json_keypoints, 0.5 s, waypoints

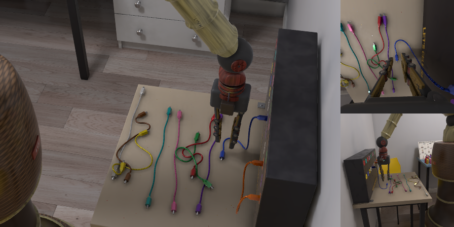R 678 110 830, -1 -2 -100, 98 -19 0, 26. Camera 603 -798 1878, -5 68 -73, 100 7 -1
{"arm": {"points": [679.0, 113.0, 950.3, 655.7, 114.7, 830.4, 701.1, 106.0, 830.3]}}

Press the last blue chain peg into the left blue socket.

{"arm": {"points": [678.9, 113.4, 921.4, 656.8, 117.0, 801.3, 701.2, 104.4, 801.6]}}
